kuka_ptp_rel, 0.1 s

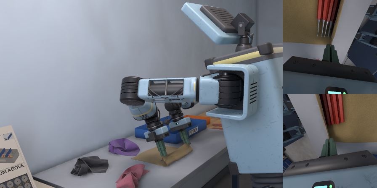R joints 93 26 -100 95 -81 84 -23, 381 -103 54, -36 0 -93, 93 1 -36, 2. L joints 105 24 -117 96 -70 71 -27, 382 112 56, -35 -1 -94, -94 1 35, 2. Torso joints 495. Base. Camera -379 1241 534, 61 -78 -14, -79 -61 -5

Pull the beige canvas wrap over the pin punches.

R: PTP_REL {A1 -0.34, A2 -1.21, A3 0.32, A4 -3.47, A5 1.96, A6 1.76, A7 -2.19}
R: GRIP(3.1)
L: PTP_REL {A1 -0.91, A2 -0.81, A3 0.56, A4 -3.31, A5 2.07, A6 2.17, A7 -2.50}
L: GRIP(2.5)
